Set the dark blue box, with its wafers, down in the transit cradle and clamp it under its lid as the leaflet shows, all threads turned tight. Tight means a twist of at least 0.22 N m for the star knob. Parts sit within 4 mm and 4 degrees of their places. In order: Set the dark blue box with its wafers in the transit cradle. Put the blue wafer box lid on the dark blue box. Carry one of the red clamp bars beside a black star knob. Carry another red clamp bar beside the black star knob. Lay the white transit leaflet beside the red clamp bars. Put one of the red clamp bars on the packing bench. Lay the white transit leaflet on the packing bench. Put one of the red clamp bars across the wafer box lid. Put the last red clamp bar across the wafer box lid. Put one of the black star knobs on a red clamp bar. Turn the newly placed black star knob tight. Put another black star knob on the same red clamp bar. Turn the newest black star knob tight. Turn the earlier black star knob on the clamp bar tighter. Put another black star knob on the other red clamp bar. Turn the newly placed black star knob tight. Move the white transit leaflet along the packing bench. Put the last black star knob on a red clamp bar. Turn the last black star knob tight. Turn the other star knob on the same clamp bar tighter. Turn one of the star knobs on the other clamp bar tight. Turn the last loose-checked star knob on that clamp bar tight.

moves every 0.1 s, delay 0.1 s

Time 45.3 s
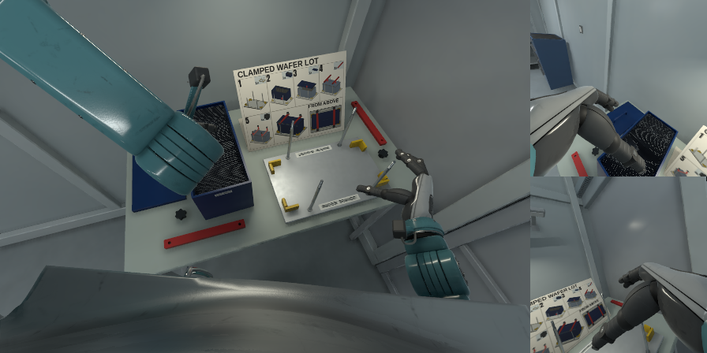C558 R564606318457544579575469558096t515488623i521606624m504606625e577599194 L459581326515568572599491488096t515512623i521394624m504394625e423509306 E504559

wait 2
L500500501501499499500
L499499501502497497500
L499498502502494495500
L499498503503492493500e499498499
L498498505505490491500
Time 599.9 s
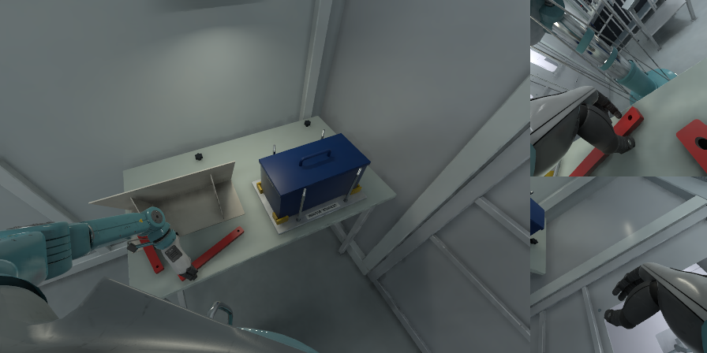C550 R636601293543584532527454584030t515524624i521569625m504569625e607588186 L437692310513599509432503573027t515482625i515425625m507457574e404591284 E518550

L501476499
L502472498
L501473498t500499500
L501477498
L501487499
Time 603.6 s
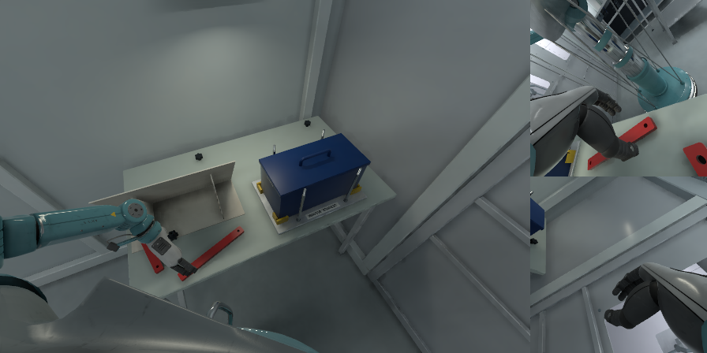C550 R636601293543584532527454584030t515524624i521569625m504569625e607588186 L433676310510599512417502555061t515489624i521415625m504411625e386577278 E518550

L488498502501482500500t500496500i500505500m500512500
L487498502501482500500t500497500i500505500m500505500
L487497502501481500500m500505500
L487497502501481500500t500501500i500501500m500501500
L488498502501482500500t500496500i500504500m500503500
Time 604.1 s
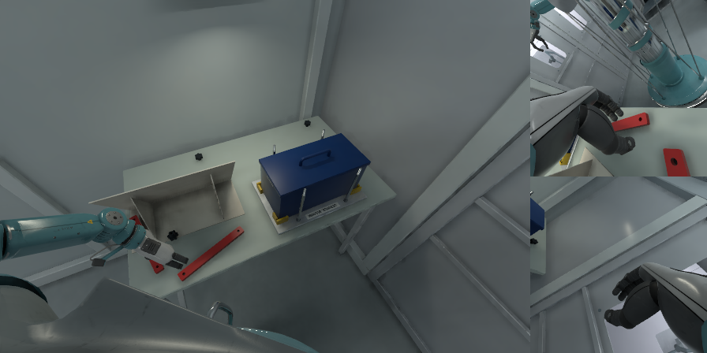C550 R636601293543584532527454584030t515524624i521569625m504569625e607588186 L426675311504599516403500524043t515482624i521425625m504424625e381571273 E518550

L488499502501482500500t500499500i500501500m500501500
L487500503501482500500t500496500i500503500m500501500
L486502505501482500500t500500501i500499500
L484504507501481500500t500501500
L483506508501481501500t500501500
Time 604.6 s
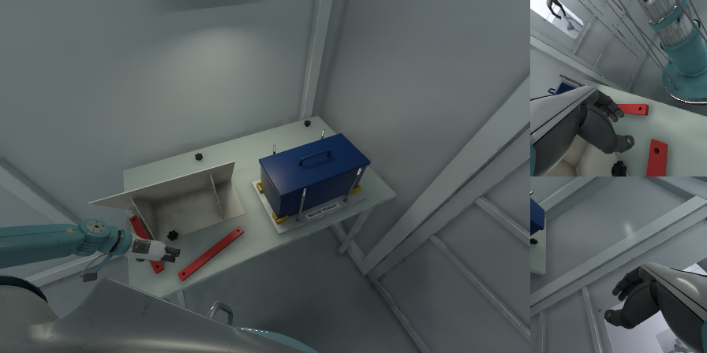C550 R636601293543584532527454584030t515524624i521569625m504569625e607588186 L419675313499598518400500491039t515480625i521427626m504426625e378569268 E518550

L483507507501482501500
L483507508501482500500
L483507508501482500500
L484507508501482501500
L484507507501483501500
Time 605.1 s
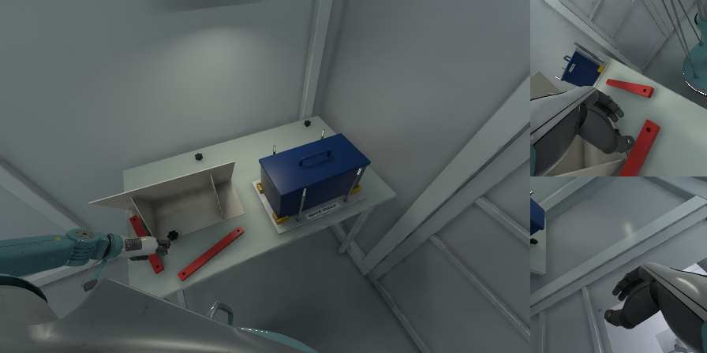C550 R636601293543584532527454584030t515524624i521569625m504569625e607588186 L409678317492598518409500458040t515481624i521426626m504426625e378572263 E518550

L486506506501485500500
L488505505501488500500
L491504504500490500500
L493503504500492501500
L496501503500495501500
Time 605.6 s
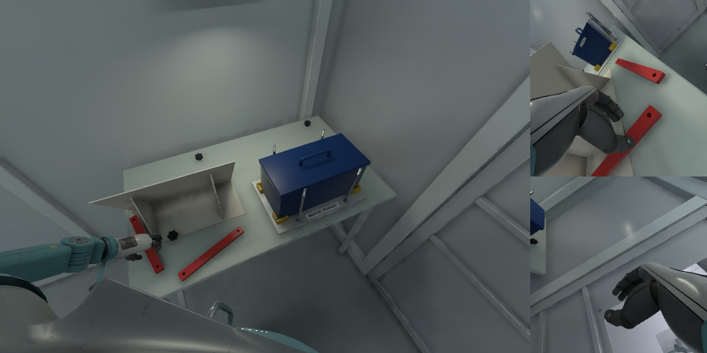C550 R636601293543584532527454584030t515524624i521569625m504569625e607588186 L403681320487598516422500438040t515481624i521426626m504426625e379575260 E518550

hold
L500500500
hold
L499501500
L498504503
L496507507
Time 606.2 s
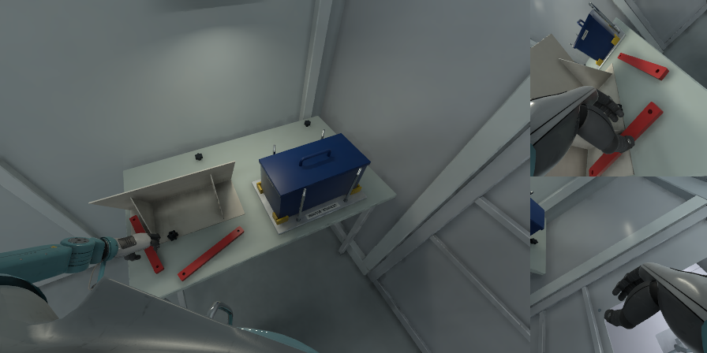C550 R636601293543584532527454584030t515524624i521569625m504569625e607588186 L402682321486598515424499436040t515481624i521426626m504426625e379575260 E518550

L495512509
L494515509
L494517508
L495515506
L497512504
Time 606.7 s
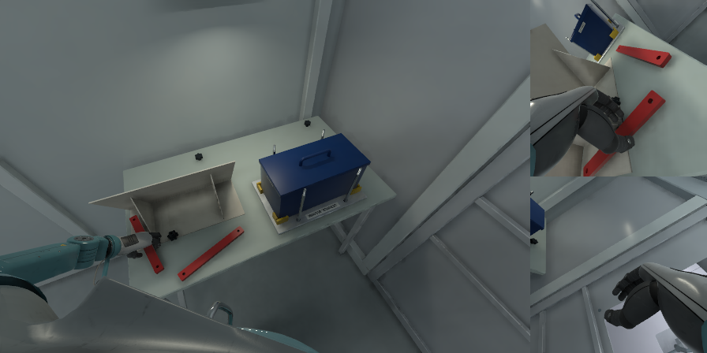C550 R636601293543584532527454584030t515524624i521569625m504569625e607588186 L399689325487598515423500436040t515481624i521426626m504426625e385582263 E518550

L498509502
hold
hold
L500500501
Lt500495500i500506500m500505500
hold
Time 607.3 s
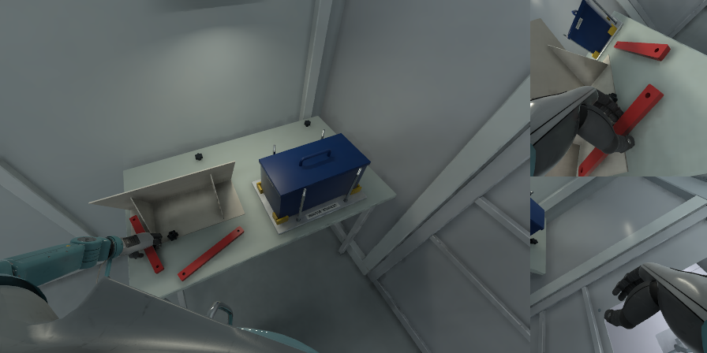C550 R636601293543584532527454584030t515524624i521569625m504569625e607588186 L398692326486598515423499436038t515480624i521427626m504426625e388586264 E518550

Lt500495500i500506500m500505500
Lt500496500i500506500m500505500
Lt500496500i500506500m500505500
Lt500496500i500501500m500505500
Lt500499500i500502500m500501500
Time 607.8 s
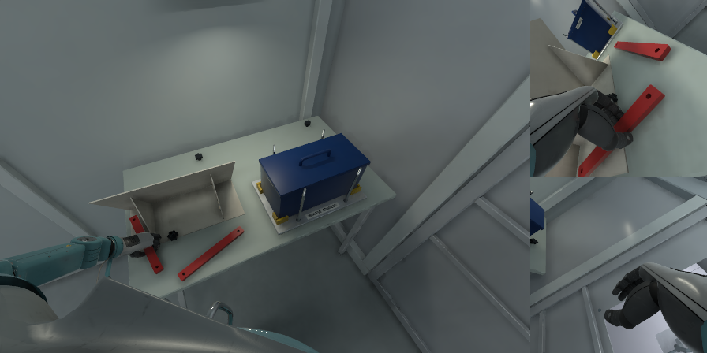C550 R636601293543584532527454584030t515524624i521569625m504569625e607588186 L398692326486598515423499436026t515474625i521434626m504434626e388586264 E518550

Lt501488497i500509497m500503498
Lt502477493i499517495m500507497
Lt503470489i499522492m500510496
Lt503471489
Lt503470488i499522492m501511496
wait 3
L501498498
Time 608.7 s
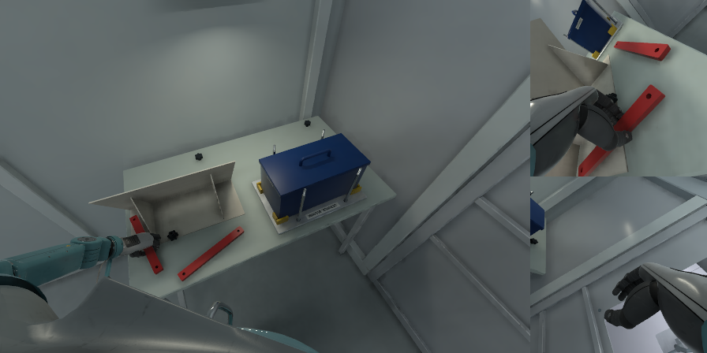C550 R636601293543584532527454584030t515524624i521569625m504569625e607588186 L398692326486598515423499436022t515472624i521436626m505435625e388586264 E518550

L502496497
L504495494
L506496491
L508497489
L508499489
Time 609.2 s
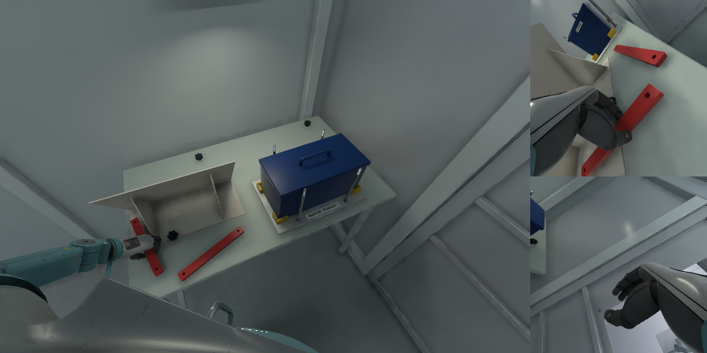C550 R636601293543584532527454584030t515524624i521569625m504569625e607588186 L400690323486598515424499436022t515472624i521436626m505435625e386584262 E518550

L507499489
L508500489
L507500489
L507501490
L505503493501500500500
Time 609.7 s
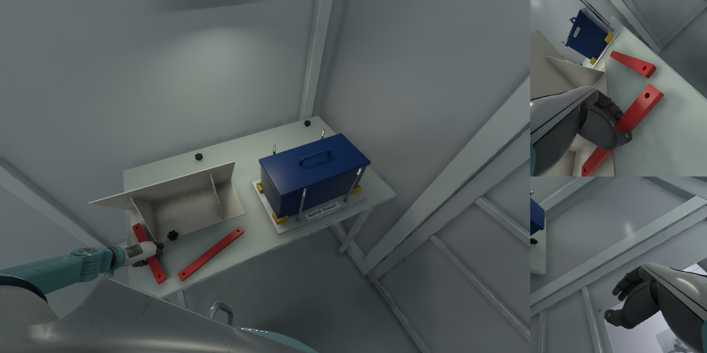C550 R636601293543584532527454584030t515524624i521569625m504569625e607588186 L404690317486598515424499436022t515472624i521436626m505435625e384583257 E518550

L503504496
L501502498
hold
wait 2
L500500500t501484496i500511497m500505498
Lt501500500i500501500m500501500
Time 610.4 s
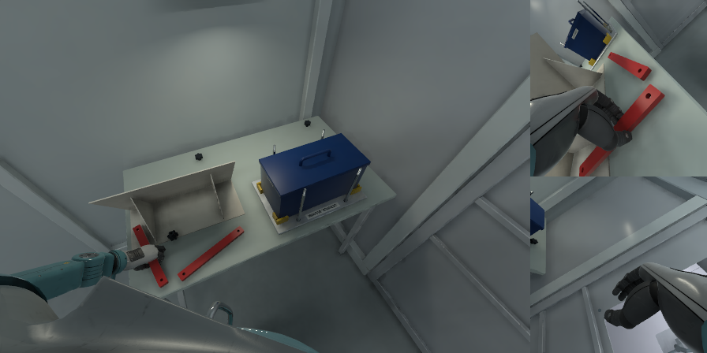C550 R636601293543584532527454584030t515524624i521569625m504569625e607588186 L405692316486598516424500436022t515472624i521435626m505434625e385585256 E518550

Lt500501500i500499500m500499500
Lt500501500i500498500m500498500
Lt500501500i500498500m500497500
Lt500502500i500497500m500497500
Lt500507500i500492500m500493500
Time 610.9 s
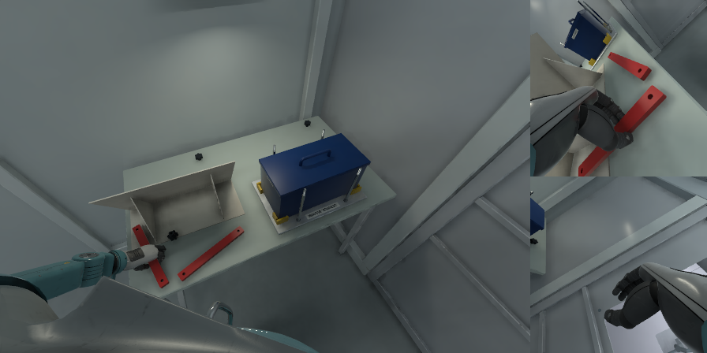C550 R636601293543584532527454584030t515524624i521569625m504569625e607588186 L405692316486598516424500436029t515475625i521432626m505431625e385585256 E518550

Lt500506500i500493500m500495500
Lt500504500
Lt500501500i500499499
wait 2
L498500503
L494500507499500499500
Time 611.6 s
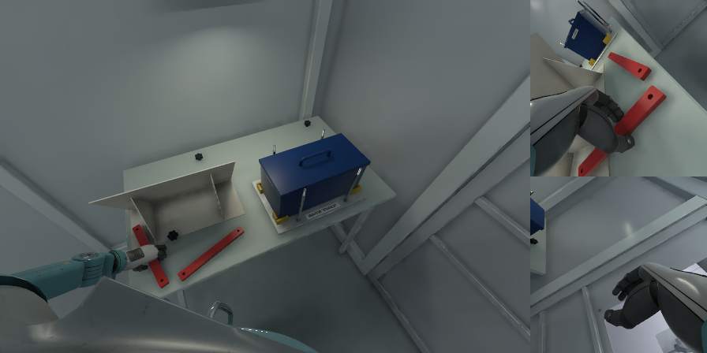C550 R636601293543584532527454584030t515524624i521569625m504569625e607588186 L405692316486598516424500436040t515481625i521426625m505426626e385585256 E518550

L490500512
L488500514498501499500
L488500513498501499500
L489500512
L492500508499500499500
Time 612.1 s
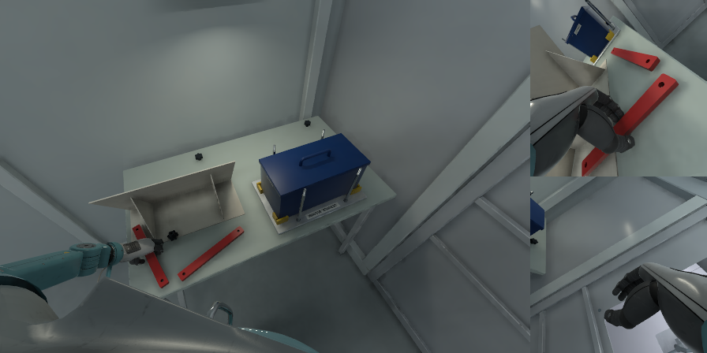C550 R636601293543584532527454584030t515524624i521569625m504569625e607588186 L400692321488598514423500436040t515481625i521426625m505426626e386585262 E518550

hold
L499500501
hold
hold
L501500499
Lt500496500i500502500m500503500
